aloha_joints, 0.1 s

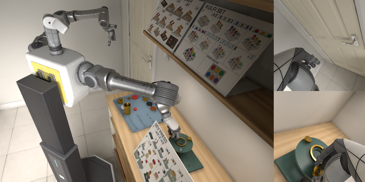R joints 3 95 -45 105 -126 75 -37, 284 -646 118, 0 0 -100, -38 -92 0, 23, tips 15 31 134, 26 70 136, 6 70 135, -11 43 71. L joints 98 47 -71 91 -112 93 -97, 661 82 488, 0 0 -100, -94 -35 0, 104, tips 9 10 133, 25 -112 135, 6 -113 135, -11 -113 131. Torso joints 919. Base. Camera -555 -843 1083, 70 39 -59, 49 -87 1
[1.704, 0.823, -1.235, 1.592, -1.952, 1.629, -1.700, 1.00, 0.009, 0.010, 0.133, 0.025, -0.112, 0.135, 0.006, -0.113, 0.135, -0.011, -0.113, 0.131, 0.054, 1.659, -0.783, 1.825, -2.193, 1.312, -0.649, 0.22, 0.015, 0.031, 0.134, 0.026, 0.070, 0.136, 0.006, 0.070, 0.135, -0.011, 0.043, 0.071, 0.919, 0.000, 0.000, 0.000]

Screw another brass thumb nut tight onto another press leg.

[1.704, 0.823, -1.235, 1.591, -1.952, 1.629, -1.701, 1.00, 0.009, 0.010, 0.133, 0.025, -0.112, 0.135, 0.006, -0.113, 0.135, -0.011, -0.113, 0.131, 0.057, 1.655, -0.781, 1.815, -2.180, 1.322, -0.643, 0.15, 0.016, 0.033, 0.134, 0.026, 0.066, 0.135, 0.006, 0.065, 0.135, -0.011, 0.043, 0.071, 0.919, 0.000, 0.000, 0.000]
